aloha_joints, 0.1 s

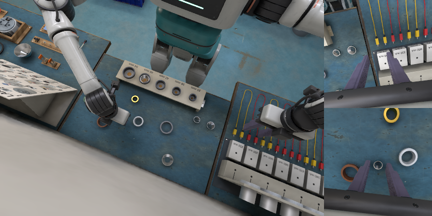R joints 92 21 -107 75 -84 75 -126, 534 -110 30, 0 0 -100, 0 100 0, 40. L joints 122 78 -114 114 -82 94 -145, 381 385 163, 1 0 -100, 1 100 0, 45. Torso joints 335. Base. Camera 600 97 720, -27 -8 -96, -41 91 4
[2.125, 1.362, -1.984, 1.996, -1.422, 1.643, -2.533, 0.35, 1.609, 0.358, -1.869, 1.316, -1.460, 1.307, -2.202, 0.31, 0.335, 0.000, 0.000, 0.000]

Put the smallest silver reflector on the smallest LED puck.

[2.125, 1.362, -1.984, 1.997, -1.422, 1.643, -2.533, 0.35, 1.592, 0.355, -1.875, 1.311, -1.474, 1.290, -2.200, 0.31, 0.335, 0.000, 0.000, 0.000]
